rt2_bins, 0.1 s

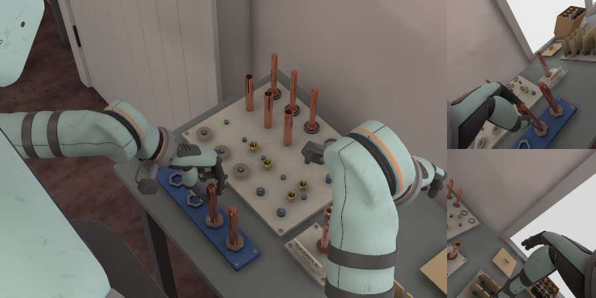R 449 -130 269, 0 0 -100, 100 0 0, 81, tips 13 -10 103, 18 89 104, 3 90 105. L 344 145 88, 3 -24 -97, -98 18 -7, 6, tips 13 -27 104, 13 -53 106, 6 -38 53. Base. Camera 2 -404 998, 35 52 -78, 80 -61 -4

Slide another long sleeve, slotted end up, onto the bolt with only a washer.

0 128 128 128 128 128 128 0 128 128 128 128 128 128 128 128 128 128 128 131 128 128 128 226 128 129 128 128 127 128 128 128 128 128 128 128
